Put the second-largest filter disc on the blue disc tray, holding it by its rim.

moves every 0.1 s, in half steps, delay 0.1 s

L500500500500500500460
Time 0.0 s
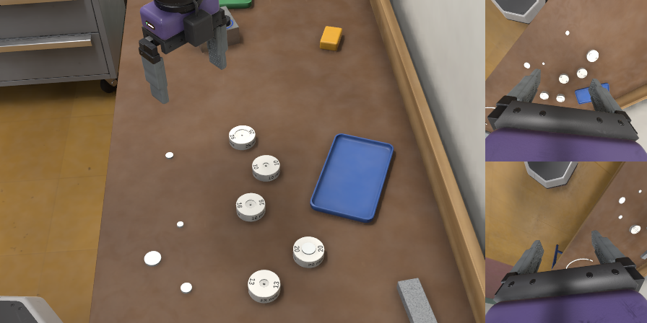C547 R412636348500600500574500567094e332570327 L474653433500600500574500567094e403561409

L508504492500500500460
L518508482500500500460
L538518462500500500477
L559528442
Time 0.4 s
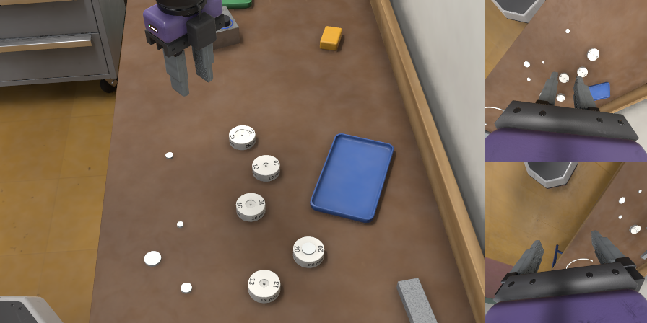C547 R412636348500600500574500567094e332570327 L476654431500600500574500567031e404561409

R500500500 L575540425e564538477
L586550414e572550472
L590558410e577558471
L590562408e580566475
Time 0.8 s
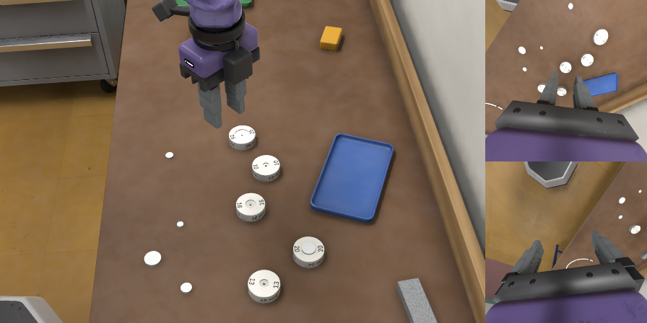C547 R412636348500600499574500567094e332570327 L490662417499600500574500567031e417569405

L590568410e579572477
L588574413e578582478
L582584417e575590481
L575594425e569596485
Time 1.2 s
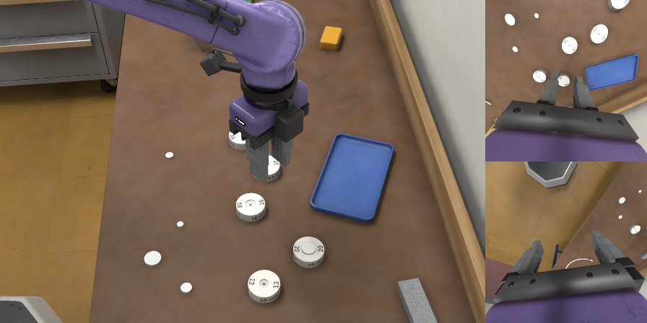C547 R412636348500600499574500567094e332570327 L504672404499600501574500568031e427578402

L560596438e560594490
L545592454e548584494
L529574473e534564497
L515554485
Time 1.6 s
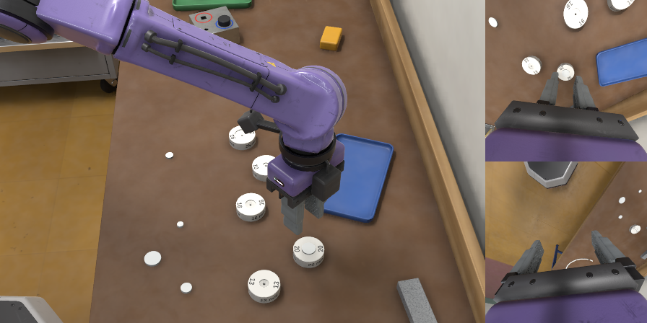C547 R412636348500600500574500567094e332570327 L514689394499600501574500567031e439597400

L507534494
L502520496
L501510498
hold
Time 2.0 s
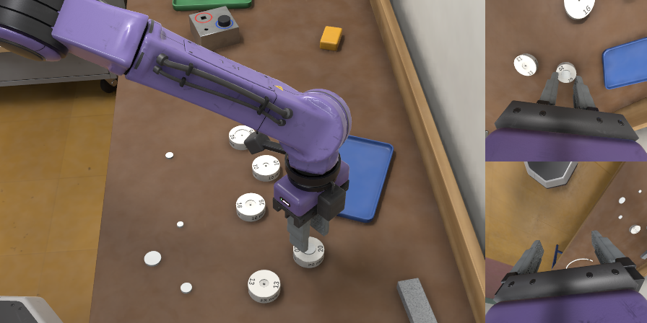C547 R412636348500600500574500567094e332570327 L515694393500600500574500567031e441600400

L500502500
hold
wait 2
L500512500
L500524500
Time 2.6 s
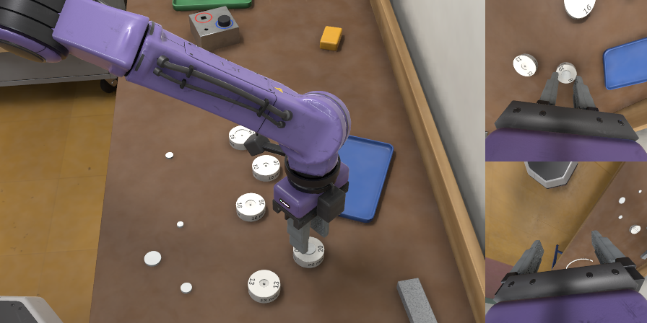C547 R412636348500600500574500567094e332570327 L515694393500600500574500567031e441601400

L500532500
L500528500
L500522500
L499514502
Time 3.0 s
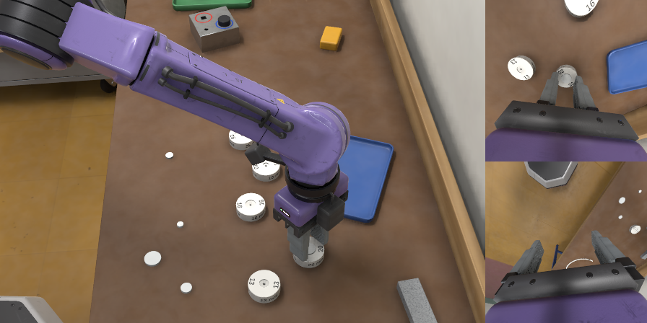C547 R412636348500600500574500567094e332570327 L515699393500600500574500567031e442603400

hold
hold
L500500500
L500500500500500500484
hold
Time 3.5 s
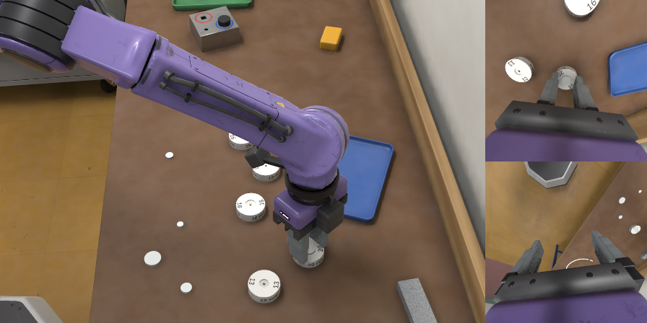C547 R412636348500600500574500567094e332570327 L515700393500600500574500567031e442604400

hold
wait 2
L500496500500500500494
L500490500
L500478500
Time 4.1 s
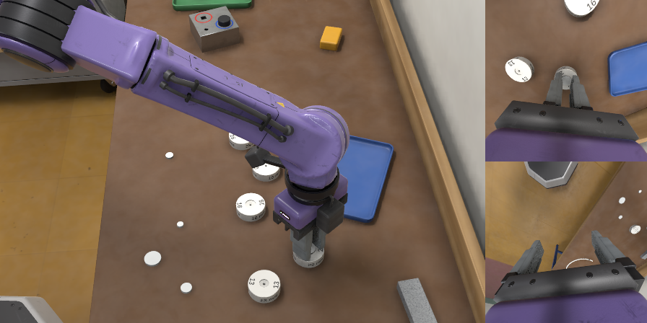C547 R412636348500600500574500567094e332570327 L515700393500600500574500567019e442604400

L500470500
L500468500
L500472500
L500480500
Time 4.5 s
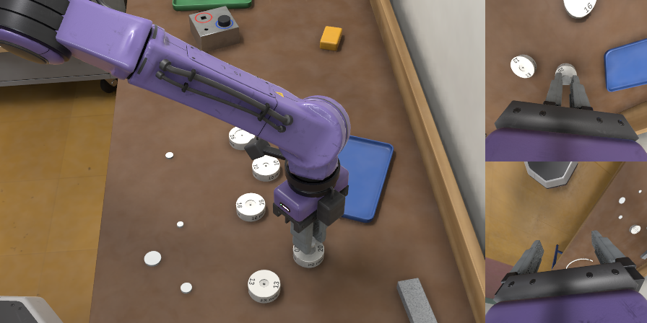C547 R412636348500600500574500567094e332570327 L515695393500600500574500567019e441601400

hold
hold
hold
L505494513
L515488532
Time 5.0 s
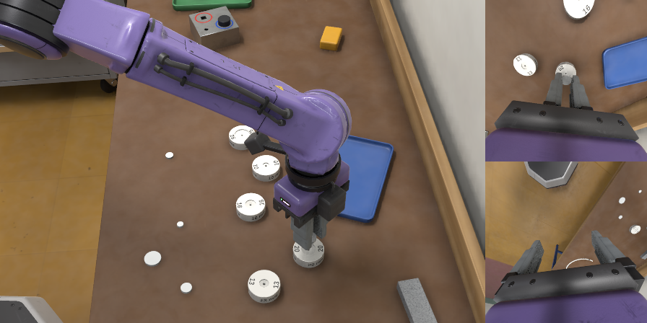C547 R412636348500600500574500567094e332570327 L515693393500600500574500567019e441600400

L529480560e517496527
L543480585e529502540
L553482607e537510552
L558492620
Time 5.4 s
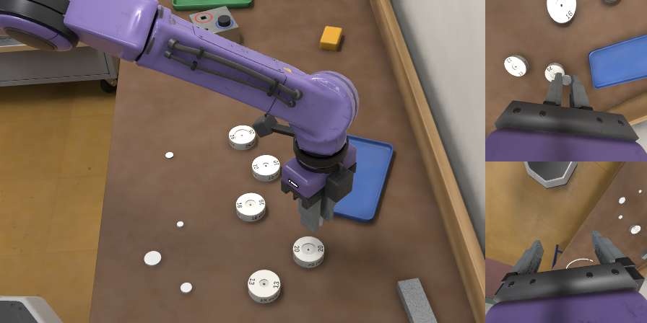C547 R412636348500600500574500567094e332570327 L520690403500600500574500567019e445600406

L561506625
L558522622
L549544601
L535558573
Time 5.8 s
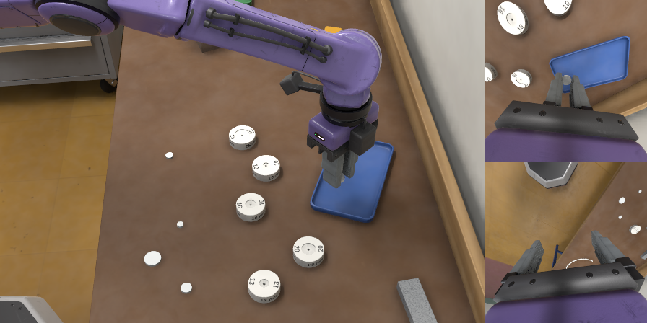C547 R412636348500600500574500567094e332570327 L529691421499600500574500567019e451604416

L521558539
L508548516
L501530503
L499518497
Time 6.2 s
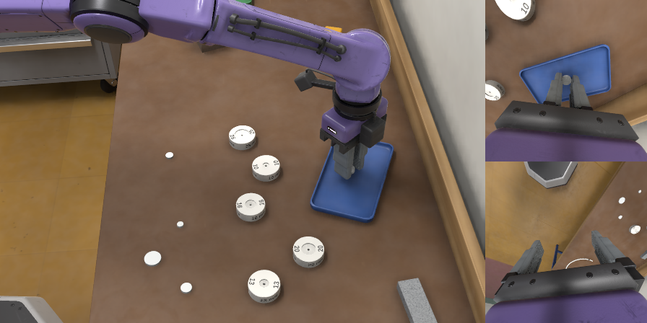C547 R412636348500600500574500567094e332570327 L533701431500600500574500567019e456614424

hold
hold
L500502500
hold
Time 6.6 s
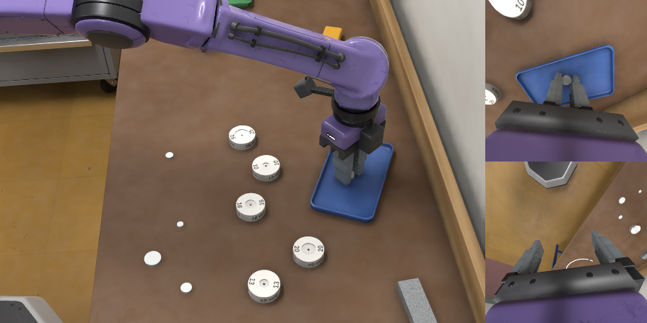C547 R412636348500600500574500567094e332570327 L533702430500600500574500567019e456615424

hold
L500500500500500500510
hold
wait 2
L497492501
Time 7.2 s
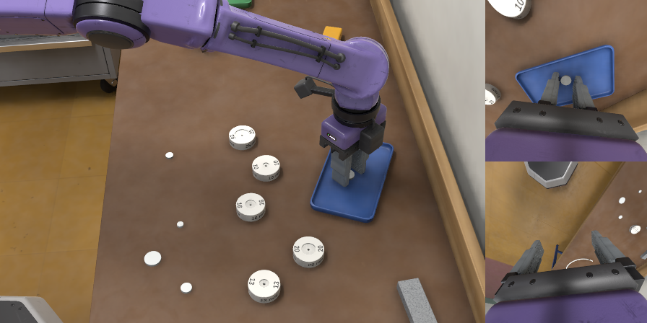C547 R412636348500600500574500567094e332570327 L533703431500600500574500567029e456615424

L497480501
L496460500
L491436501
L482422501500500500540e481434483
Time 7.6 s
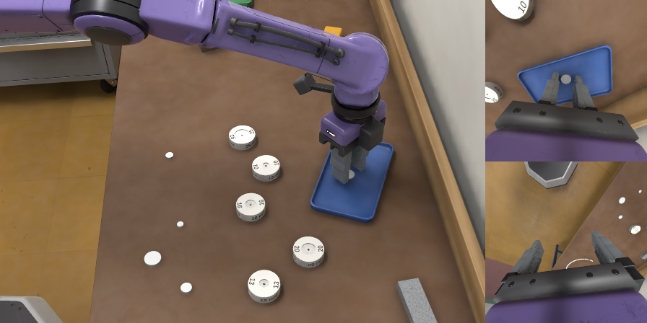C547 R412636348500600500574501567094e332570327 L533699431500600500574500567029e455610423

L471418501500500500540e474426478
L466428503500500500540e471430477
L464444502500500500526
L472464504
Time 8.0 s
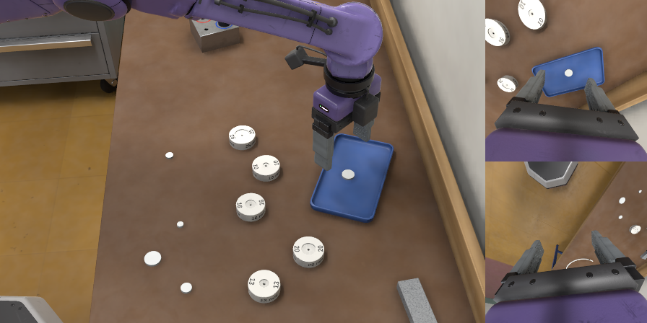C547 R412636348500600500574501567094e332570327 L529687431501600500574500567078e452601420

L482482501
L493494501501500503500
hold
L500500500
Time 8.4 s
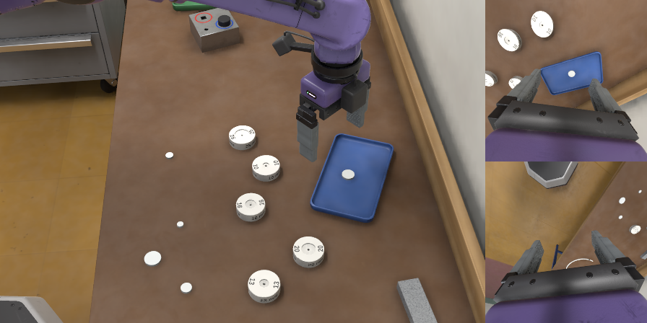C547 R412636348500600500574500567094e332570327 L526683431501600500574500567094e449595419

hold
hold
hold
hold
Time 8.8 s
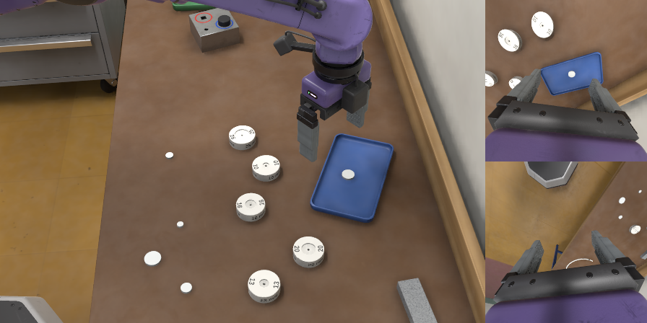C547 R412636348500600500574500567094e332570327 L526683431500600500574500567094e449595419

hold
hold
hold
hold
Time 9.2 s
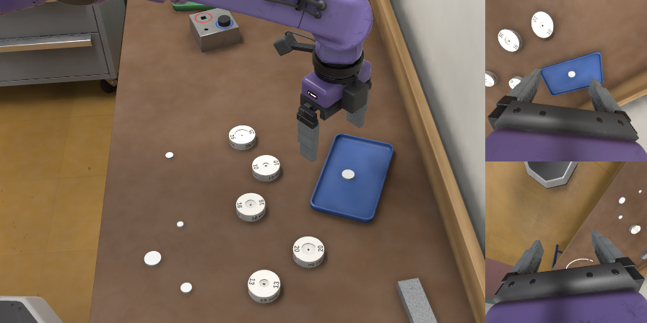C547 R412636348500600500574500567094e332570327 L526683431500600500574500567094e449596419

hold
hold
hold
hold
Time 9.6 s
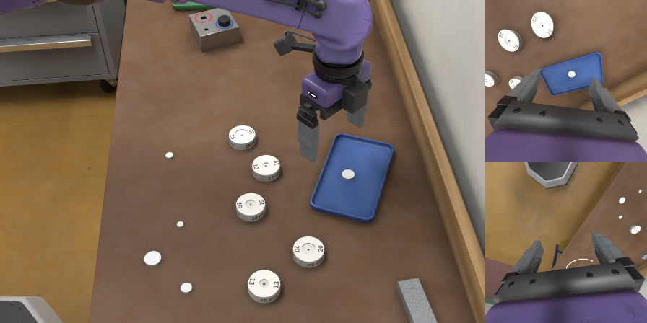C547 R412636348500600500574500567094e332570327 L526683431500600500574500567094e449596419

done
